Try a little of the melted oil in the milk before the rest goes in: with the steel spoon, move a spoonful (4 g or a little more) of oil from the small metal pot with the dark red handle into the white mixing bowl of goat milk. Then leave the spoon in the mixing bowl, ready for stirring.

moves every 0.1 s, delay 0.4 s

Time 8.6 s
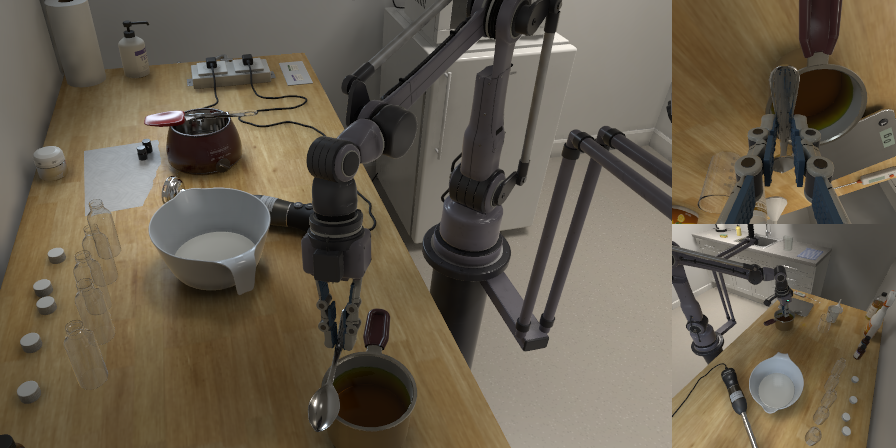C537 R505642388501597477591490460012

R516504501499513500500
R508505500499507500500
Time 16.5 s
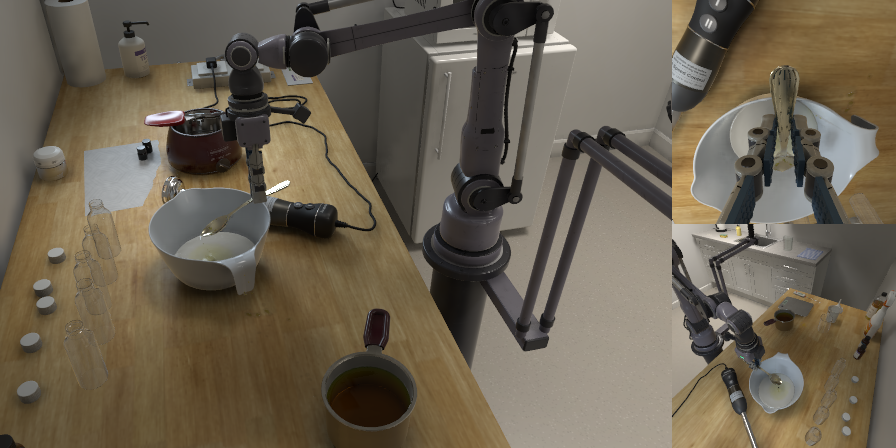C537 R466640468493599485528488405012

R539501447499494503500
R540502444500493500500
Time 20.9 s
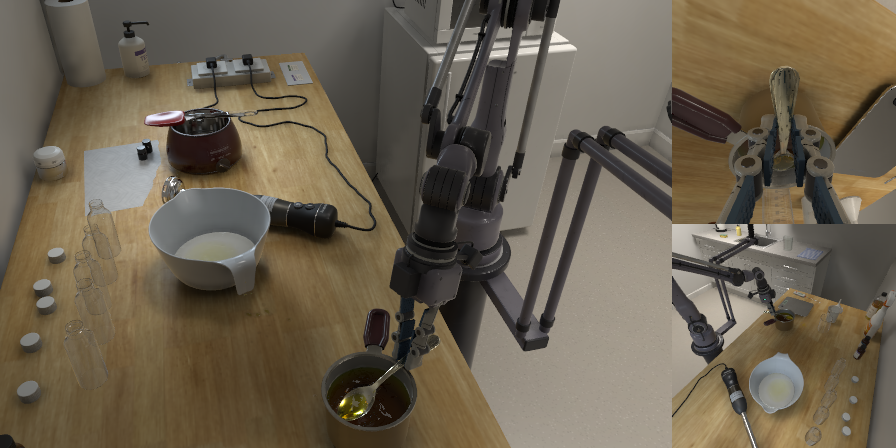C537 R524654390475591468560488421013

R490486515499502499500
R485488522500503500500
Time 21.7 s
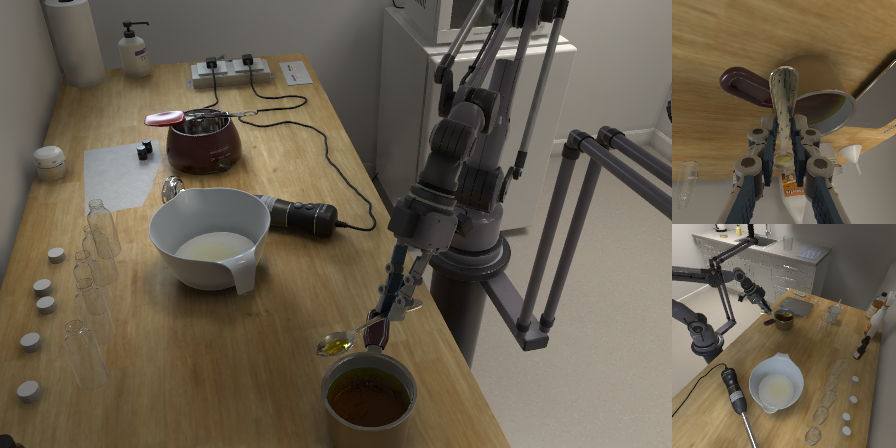C537 R515643405469587461556484419013

R460500556503507502500
R461500555503508502500
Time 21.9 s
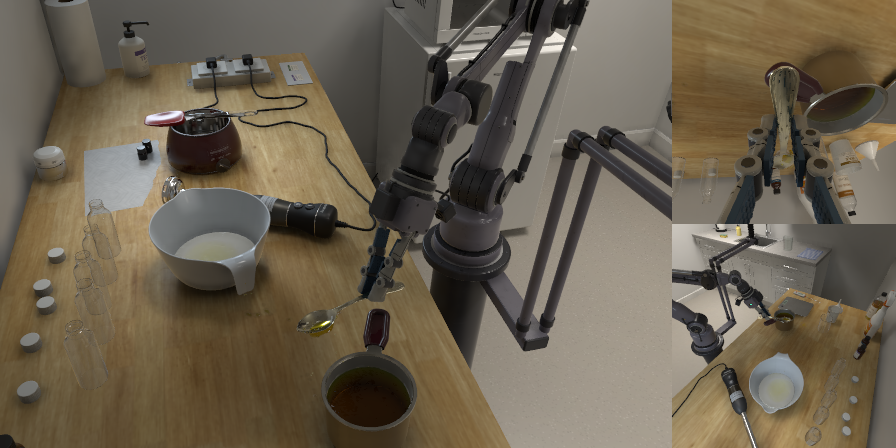C537 R508643415467587463553484417013

R462501554503507502500
R463501552503507502500
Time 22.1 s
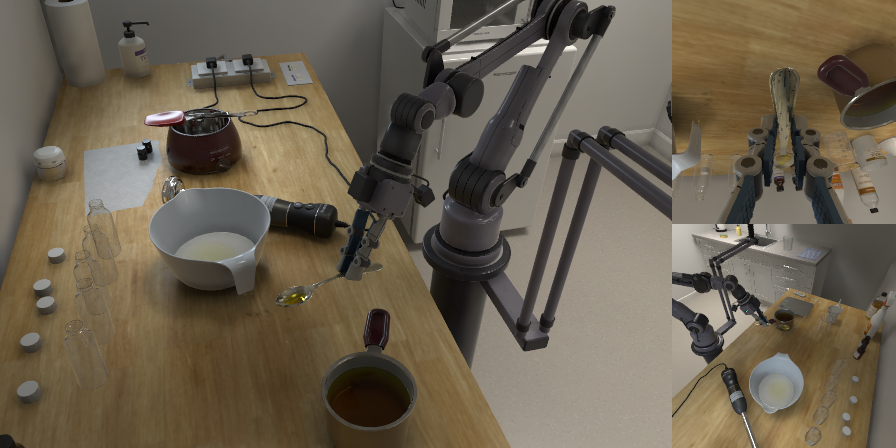C537 R500643427464587466549486414013

R466501547502506502500
R470501542502506501500
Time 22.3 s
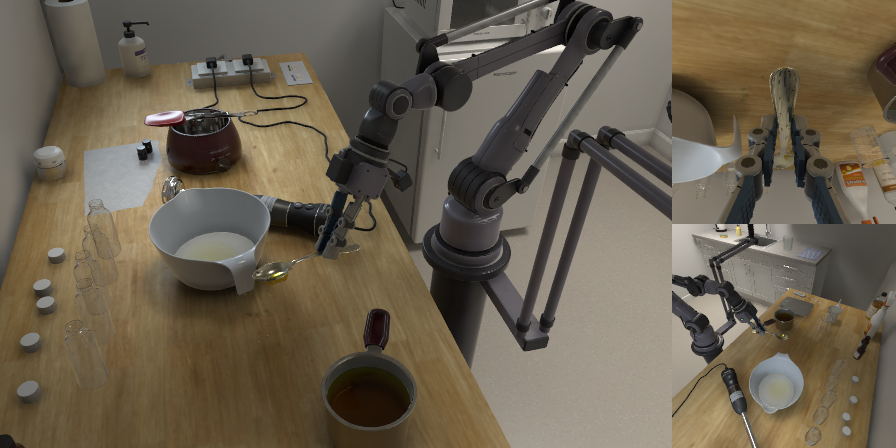C537 R492643439462587469544488411013

R475501534502505501500
R479500528501504500500
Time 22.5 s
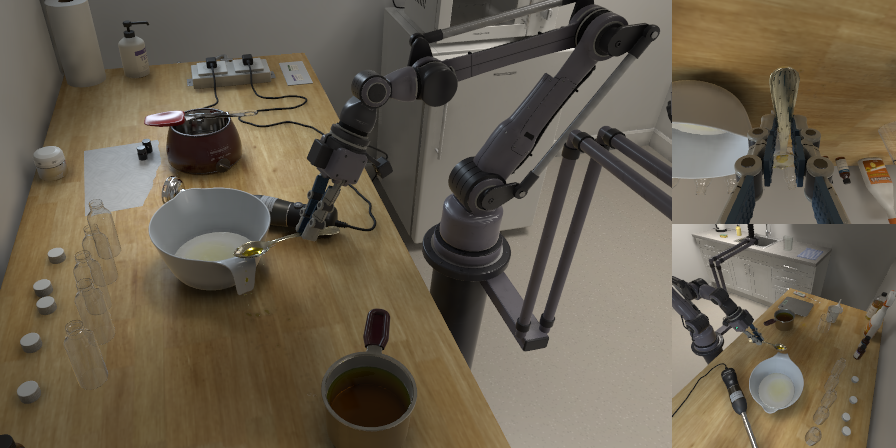C537 R484643450459587472540489409013

R485500521
R490500514499502499500
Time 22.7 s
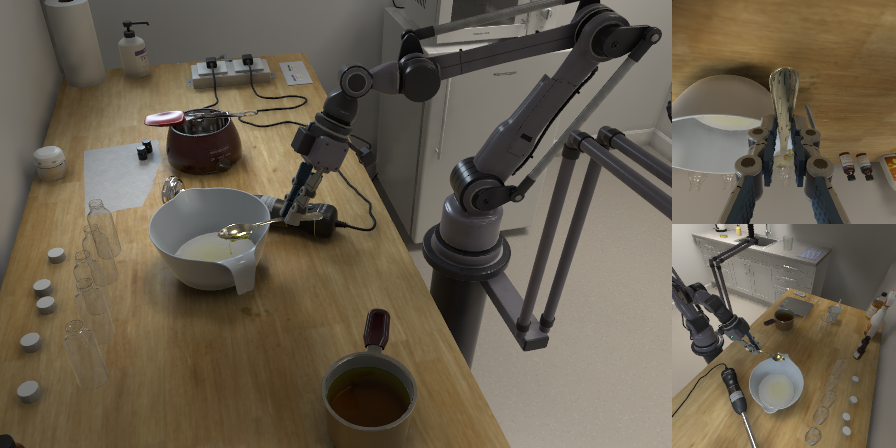C537 R478643460457587474537490407013

R493500507500502497500
R495500502502501494500
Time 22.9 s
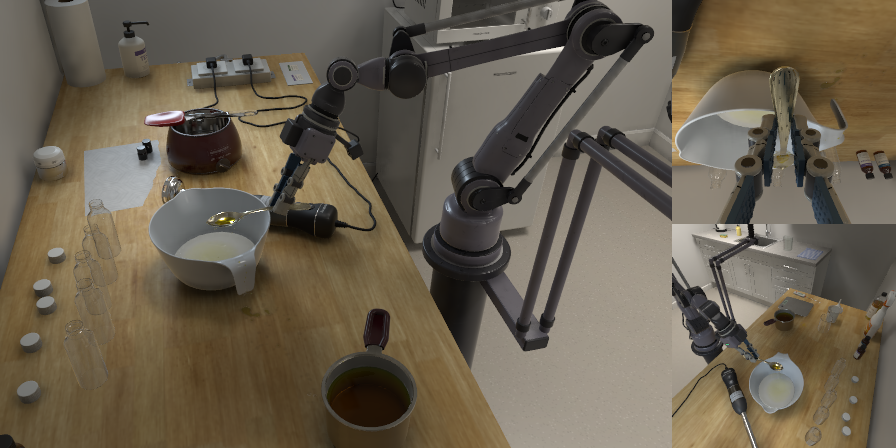C537 R473643466457587476534491406013

R494499499504500488500
R492499498505500482500
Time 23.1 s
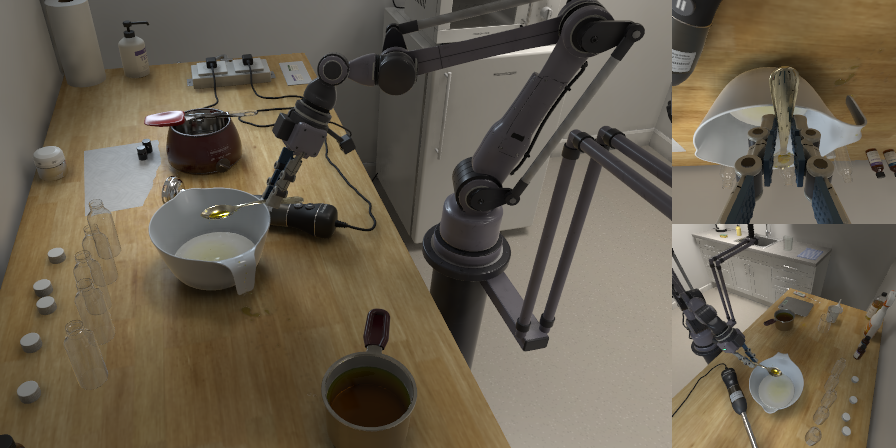C537 R471643469457587476533490406013

R491499497506500478500
R491499497506500476500
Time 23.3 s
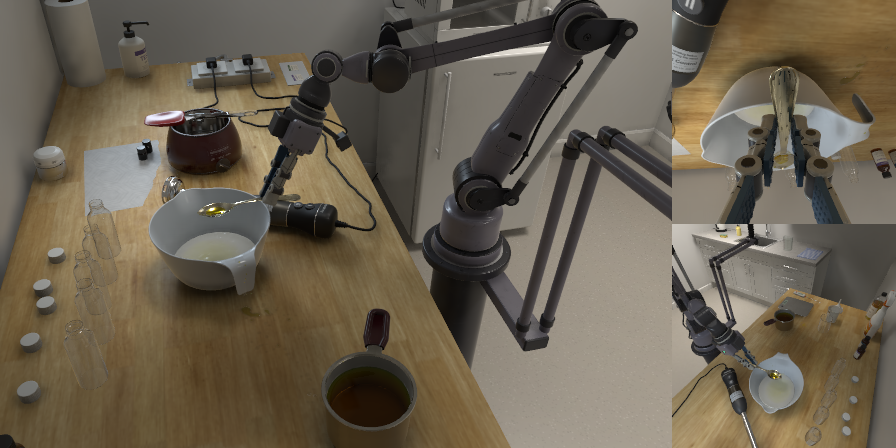C537 R470643470461589477531490406013

R491498497506500477500
R491498498507500478500
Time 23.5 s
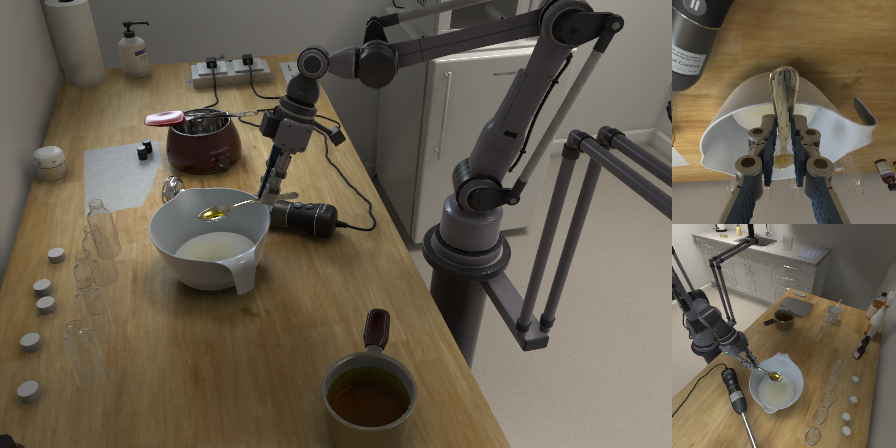C537 R468643469473594481530490405013

R493499498505501483500
R495500499503501489500
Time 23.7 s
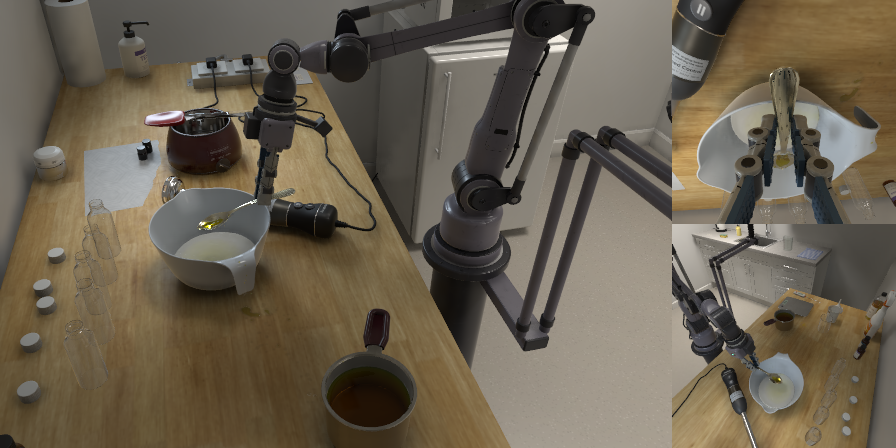C537 R466643469490598486528489405013

R497500499502500495500
hold
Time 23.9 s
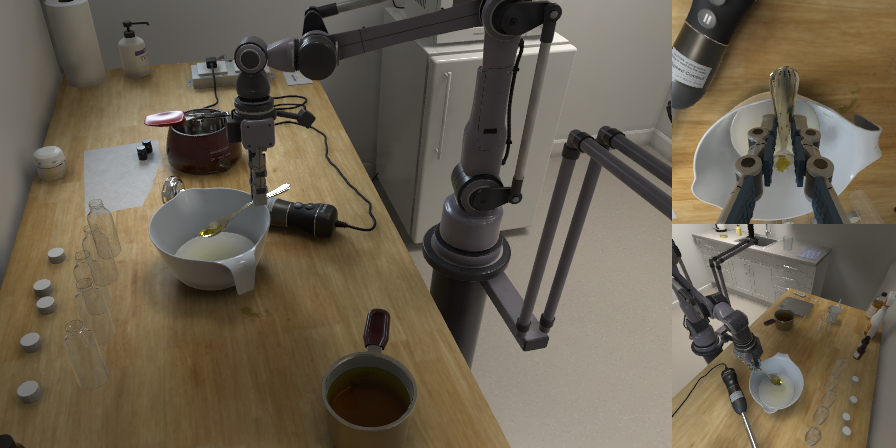C537 R464642468507599491526489404013

hold
hold
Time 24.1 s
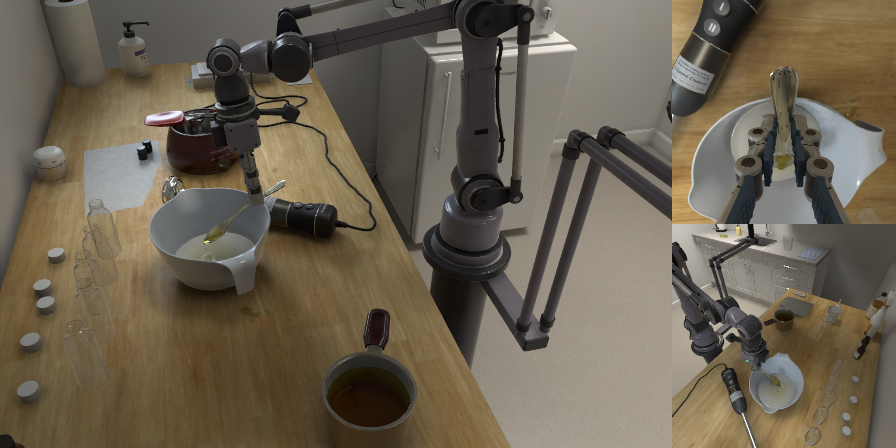C537 R463642468516599493524489404013

hold
hold
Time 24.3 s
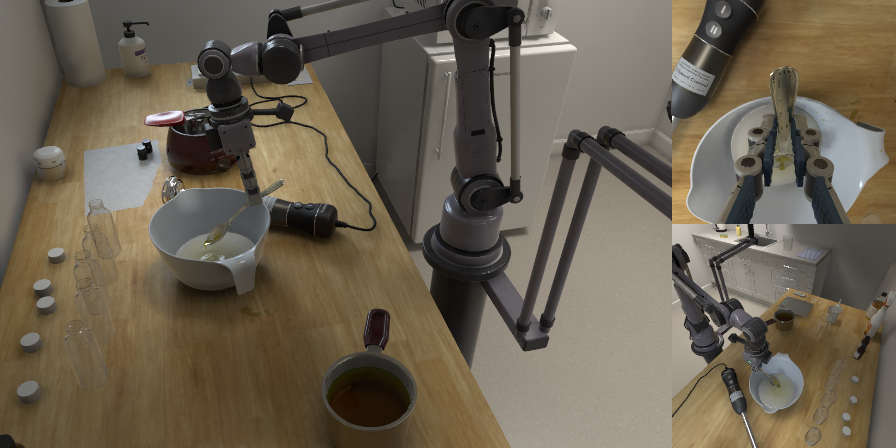C537 R463642468517598494525490404013

hold
hold
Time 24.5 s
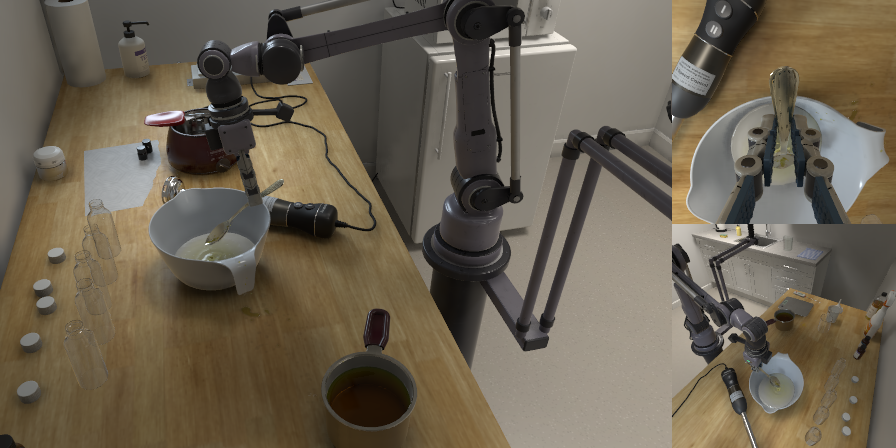C537 R463642468517598494525490404013

hold
hold
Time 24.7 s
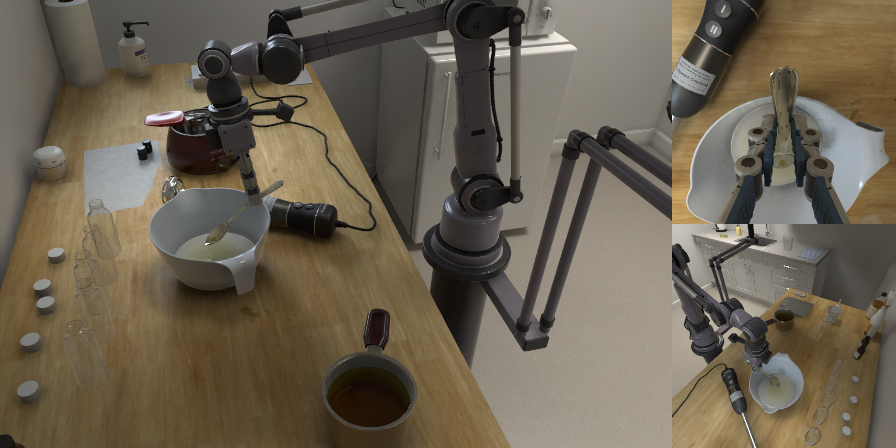C537 R463642468517598494525490404013

hold
hold
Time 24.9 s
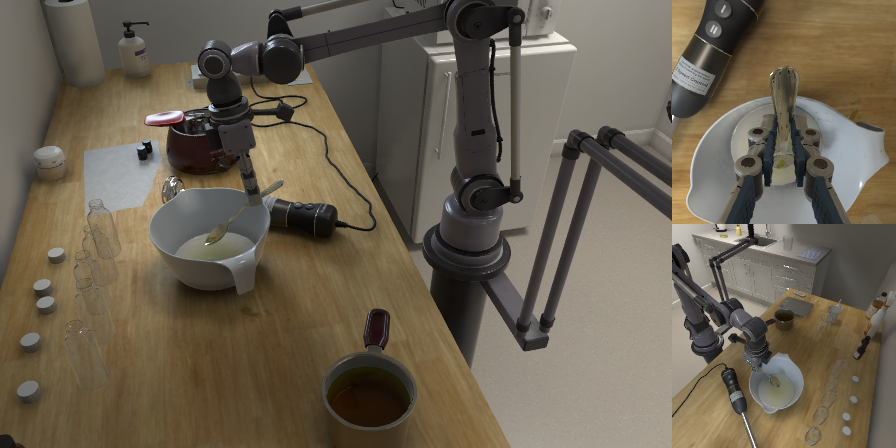C537 R463642468517598494525490404013

hold
R497503500
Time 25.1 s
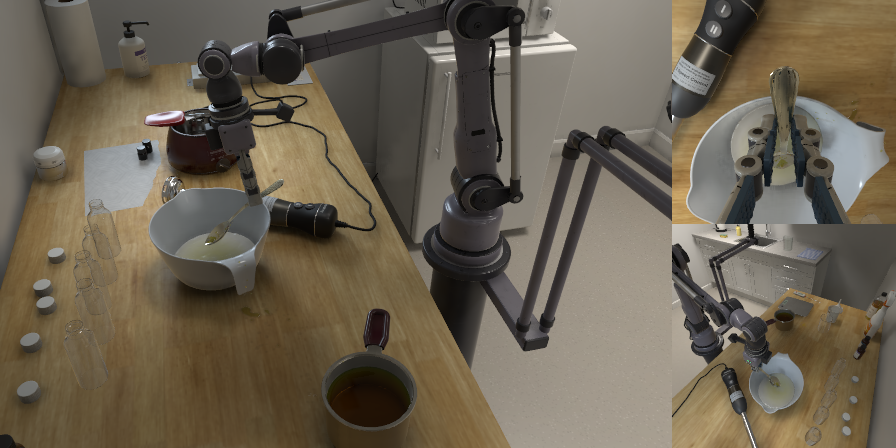C537 R463642468517598494525490404013

R494506499
R489512497499500501500
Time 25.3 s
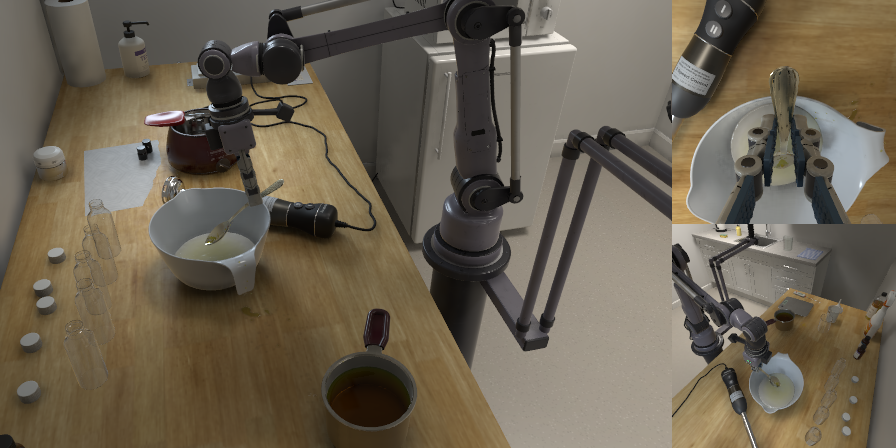C537 R463642468517598494525490404013

R485517495
R485520496499500502500
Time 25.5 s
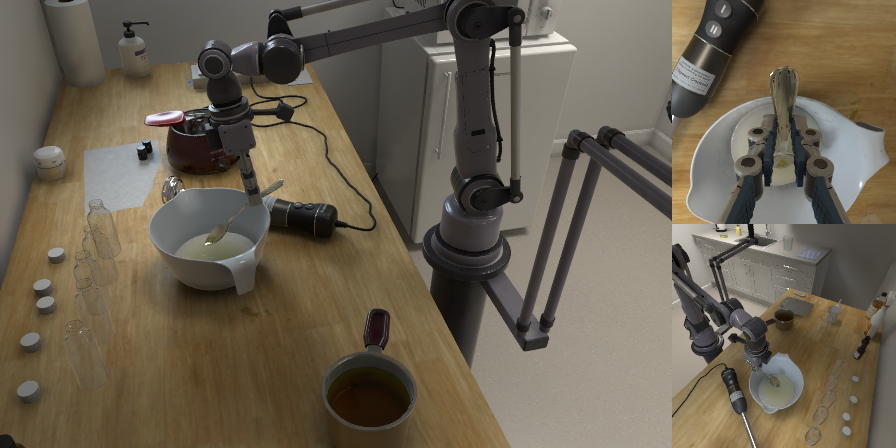C537 R462643468517598494525490404013

R487520497
R491517498
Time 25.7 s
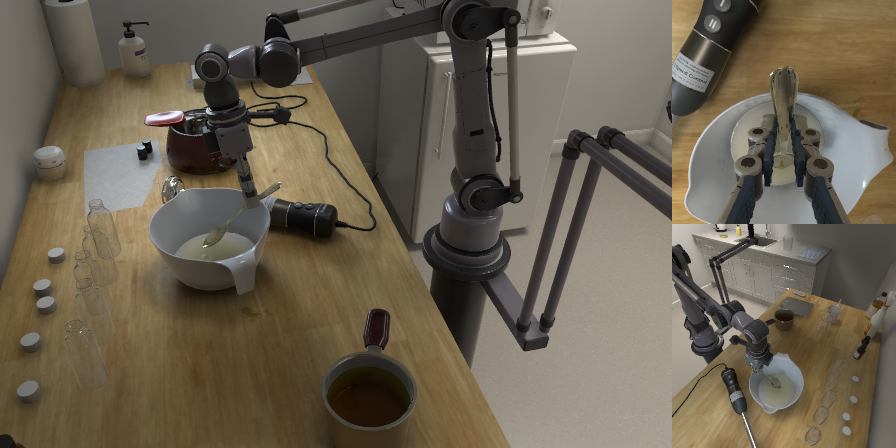C537 R460645467516598493525489404013

R495514498500500501500
R498510499
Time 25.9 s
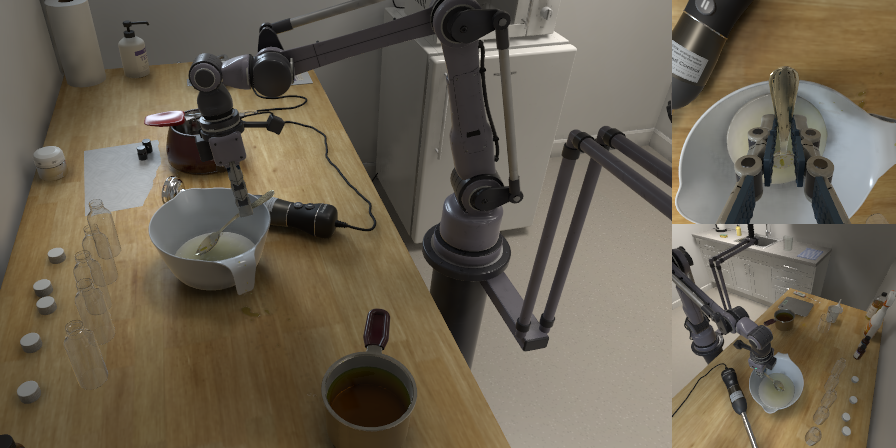C537 R457649466516599493525489404013

R499506500500500500515
hold
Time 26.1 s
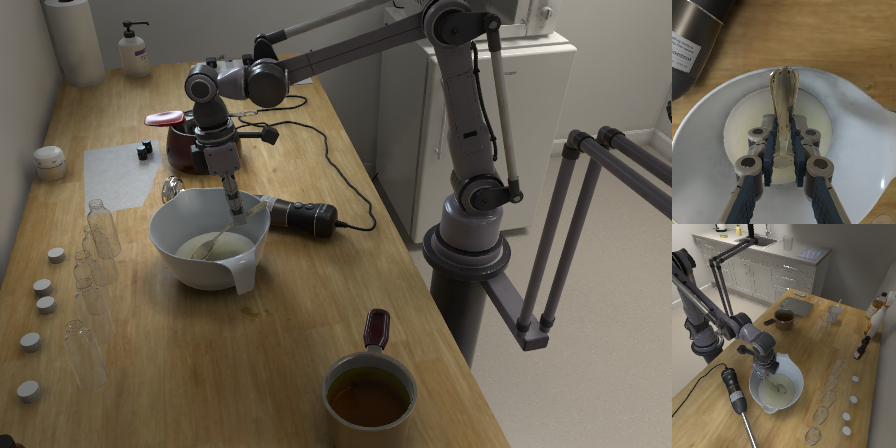C537 R454653466515599493525489404013

hold
hold
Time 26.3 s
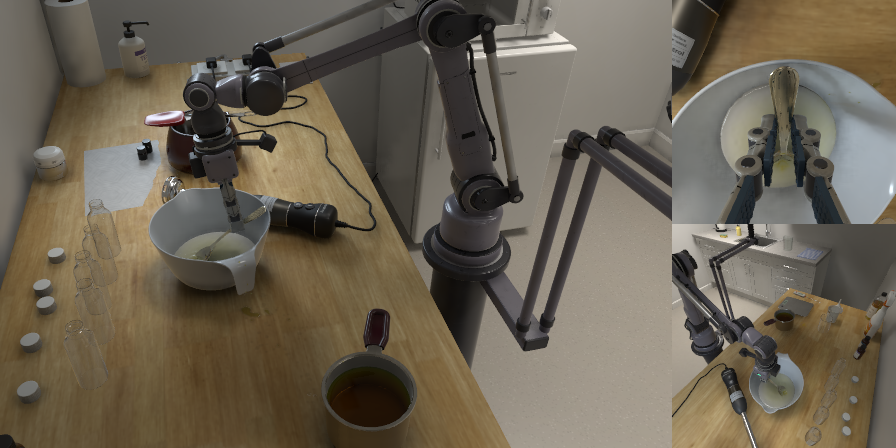C537 R454656466514599493525489404013

hold
hold
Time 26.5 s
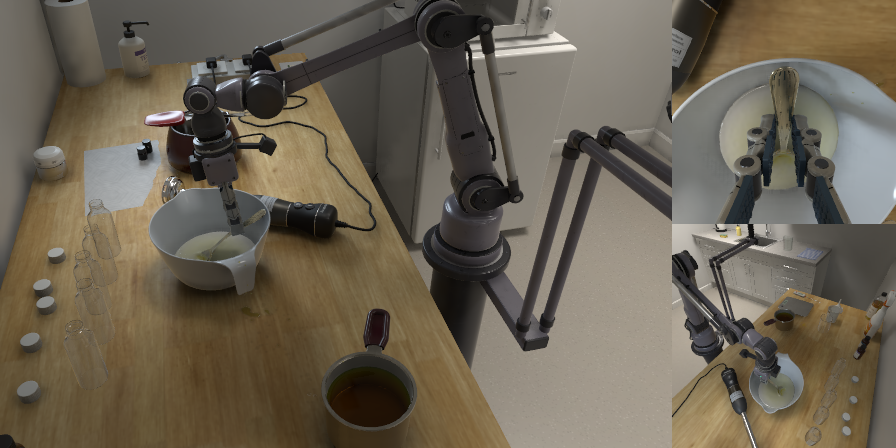C537 R454657466515599493525489404028

R500491500500500501500
R501480500
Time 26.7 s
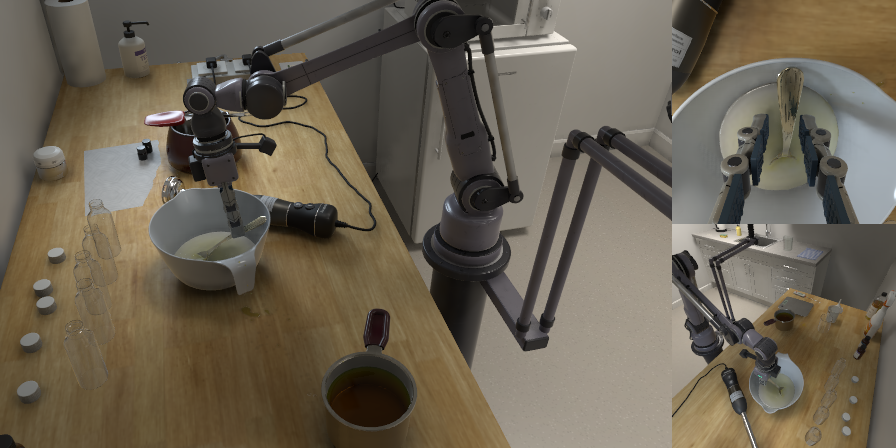C537 R454656466515599493525489404028

R505464500500500504500
R511451501500500509539
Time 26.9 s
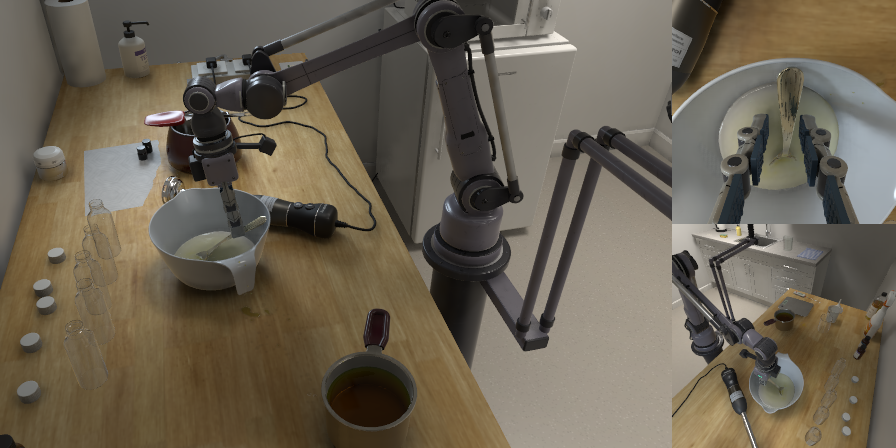C537 R454656466515599493525489404028

R518446502499500515500
R524447503499501520540
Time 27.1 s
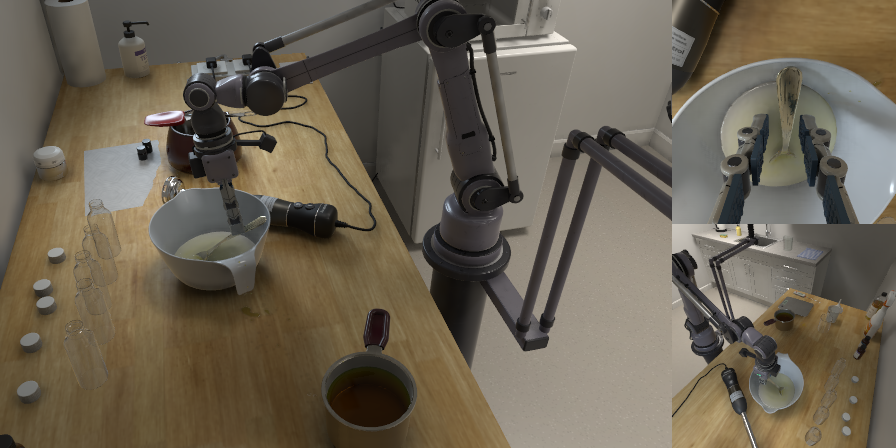C537 R454652466514599493525489404028

R527456503499501523540
R526465503499501522540
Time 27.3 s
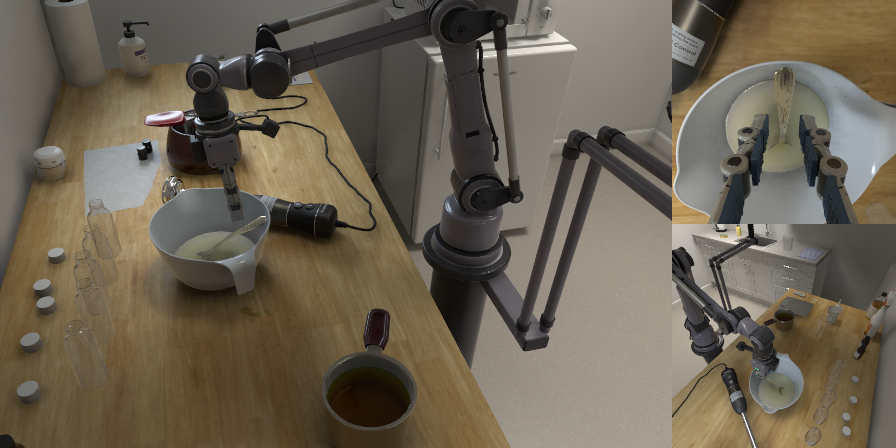C537 R456642466508599493525491404028

R519477503499501517540
R512488502500501511540
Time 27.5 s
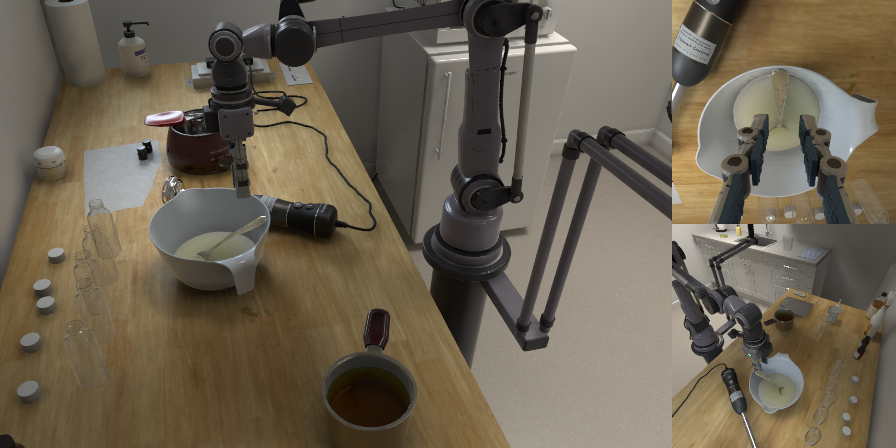C537 R461630466493599492526494404028

R506495501500500505540
R502498500500500501532
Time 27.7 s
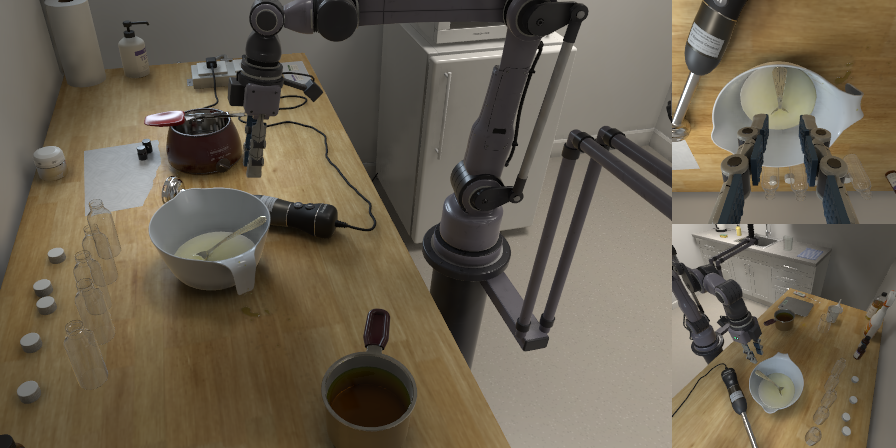C537 R467622467477597491526497404034

R500500500500500500500
hold
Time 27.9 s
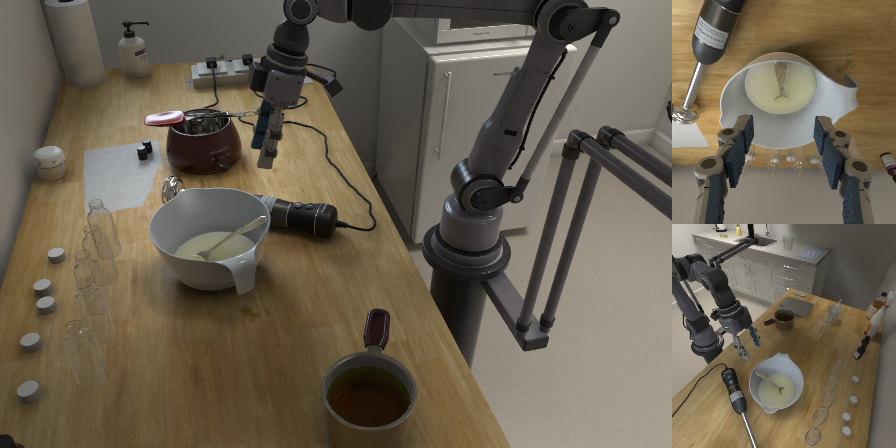C537 R469619468468594491526500403074

hold
hold
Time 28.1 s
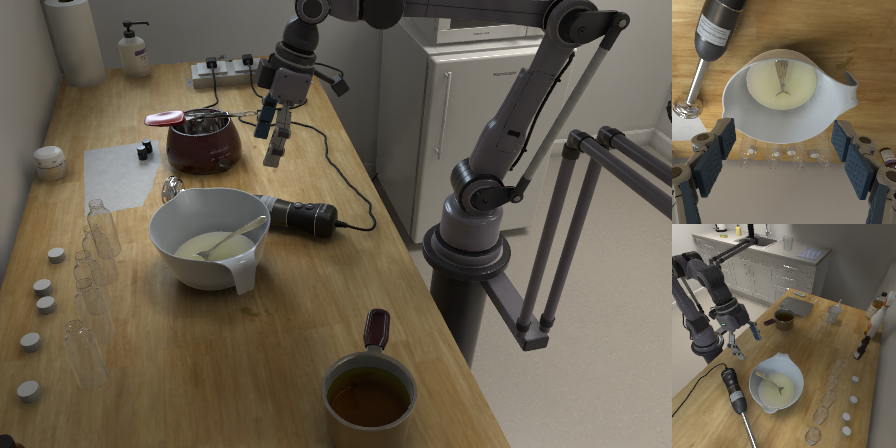C537 R470619468467594491526500403104

hold
hold
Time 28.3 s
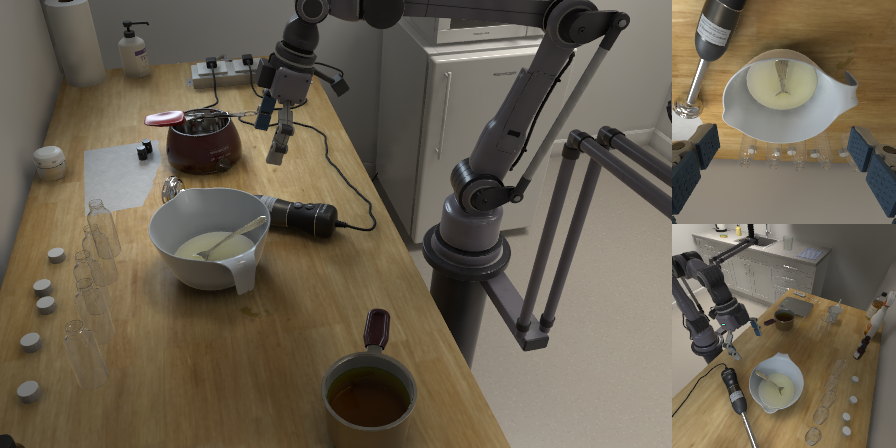C537 R470619468467594491526500403106

hold
hold
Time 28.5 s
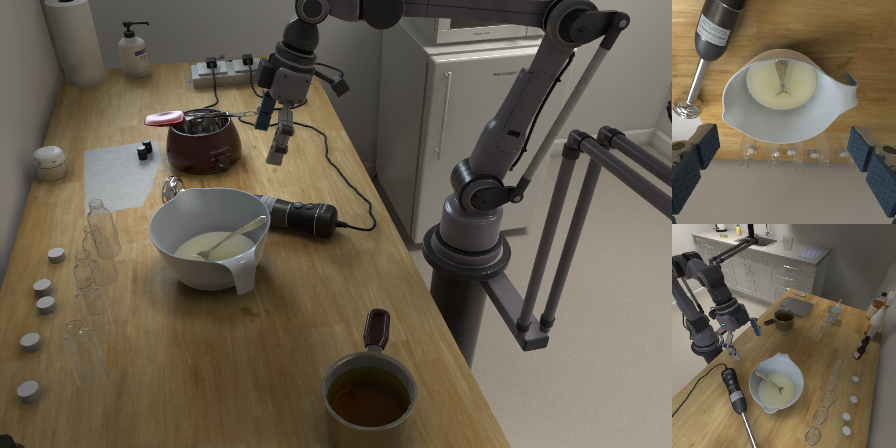C537 R470619468467594491526500403106

hold
hold
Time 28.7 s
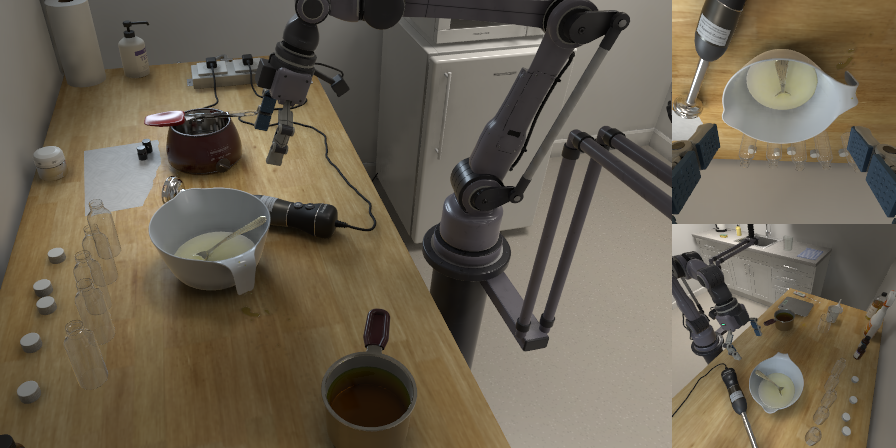C537 R470619468467594491526500403106

hold
hold
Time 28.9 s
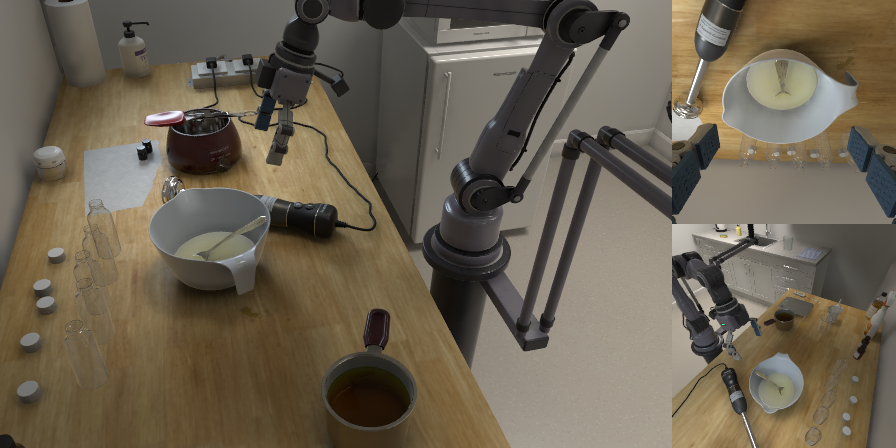C537 R470619468467594491526500403106

hold
hold
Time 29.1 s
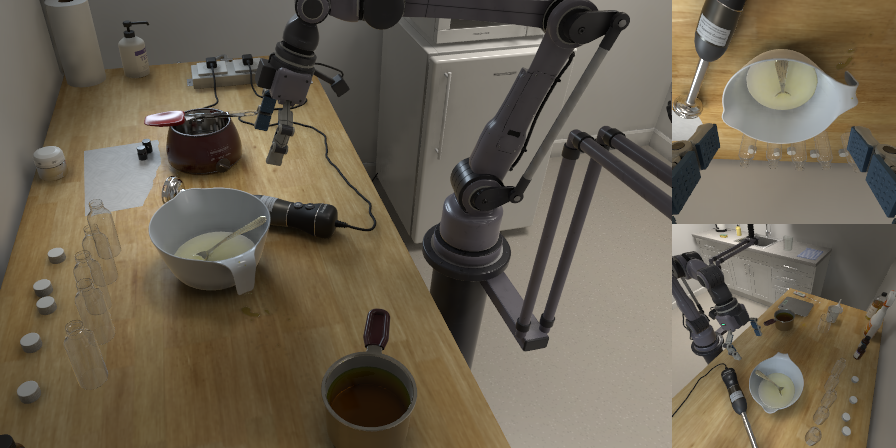C537 R470619468467594491526500403106

hold
hold
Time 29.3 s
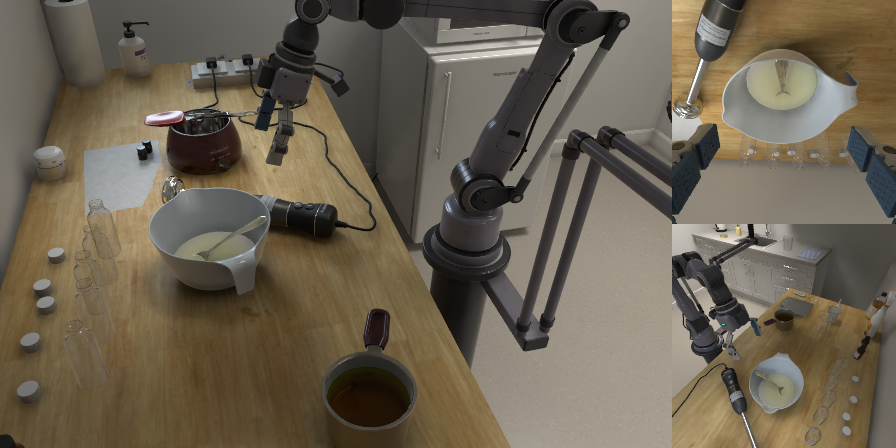C537 R470619468467594491526500403106

hold
hold
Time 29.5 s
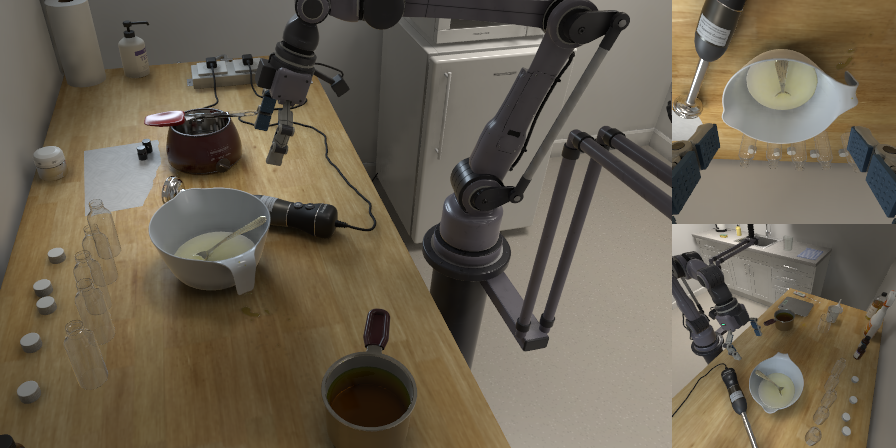C537 R470619468467594491526500403106

hold
hold
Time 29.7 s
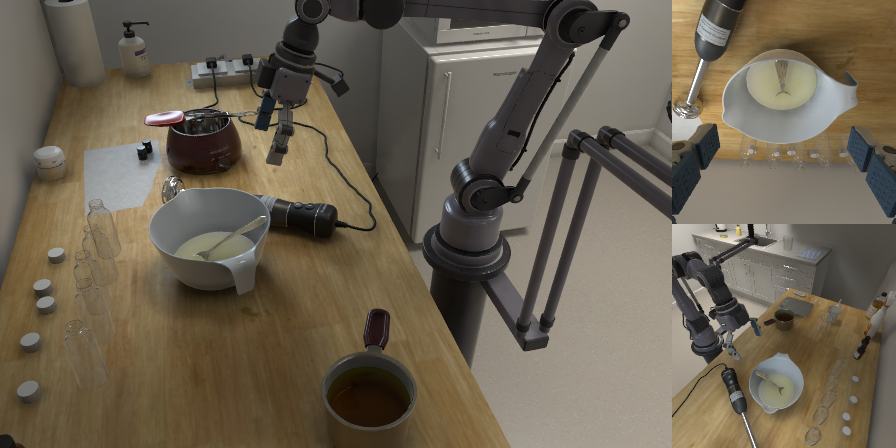C537 R470619468467594491526500403106

hold
hold
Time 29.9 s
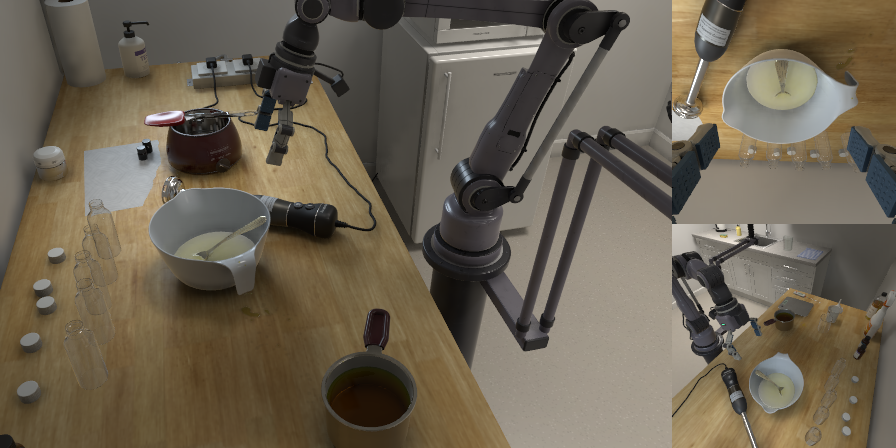C537 R470619468467594491526500403106

hold
hold
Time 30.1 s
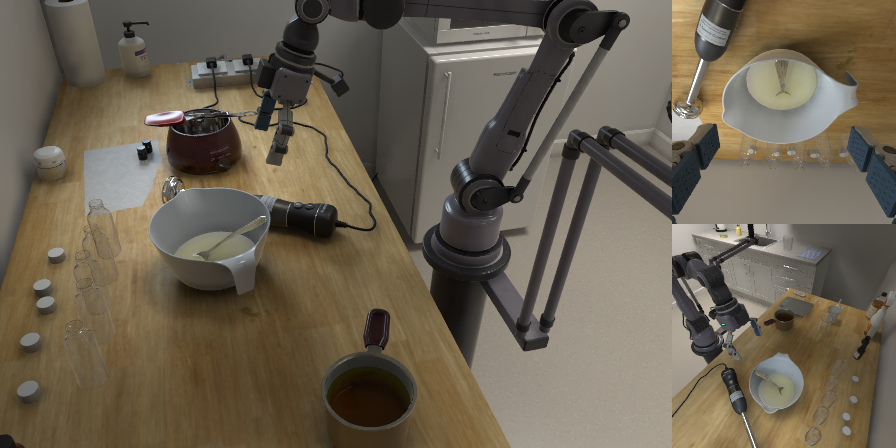C537 R470619468467594491526500403106

hold
hold
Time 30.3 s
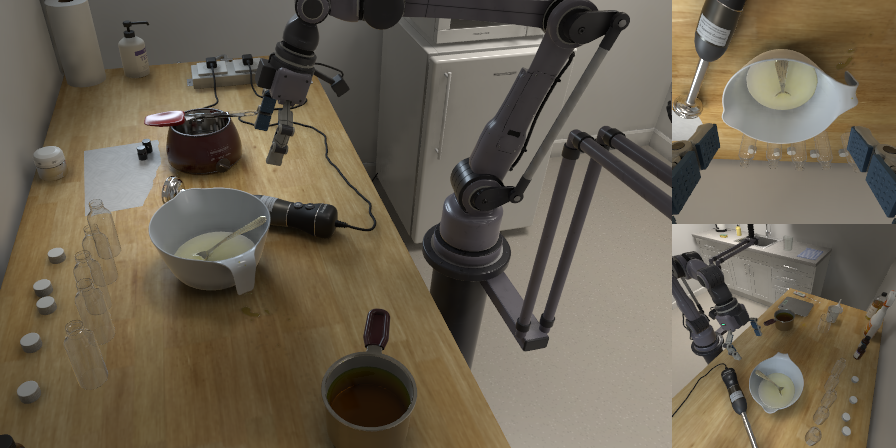C537 R470619468467594491526500403106

done
